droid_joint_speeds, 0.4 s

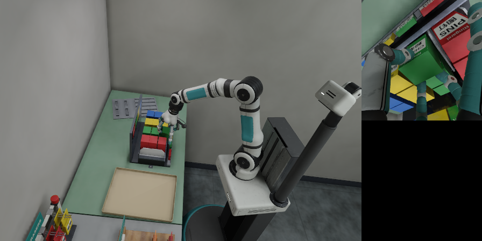R joints 46 12 117 9 42 -40, 422 -334 165, 18 -4 -98, 96 -21 19, 49, tips 0 -33 147, 97 -32 141, 19 26 146, -19 26 147, -98 -32 141. Torso joints 683. Base. Camera 654 774 1228, -21 -73 -65, -98 16 13

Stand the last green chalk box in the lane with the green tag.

[0.01, 0.03, 0.02, 0.01, -0.05, -0.02, 0.79, 0.000, 0.000, 0.000, 0.008, -0.004, -0.006, 0.000, 0.000, 0.000, 0.000, 0.000, 0.000, -0.007, -0.002, -0.003, 0.000, 0.000, 0.000, 0.000]
